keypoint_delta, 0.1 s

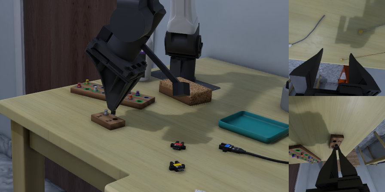R -39 296 832, -48 86 17, -40 -4 -91, 8. L 284 217 487, 6 100 -1, 69 -5 -72, 75. Camera 337, 2 32 95, 100 -5 0

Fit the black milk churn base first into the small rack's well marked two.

R501501499501502496504502505 L500500500
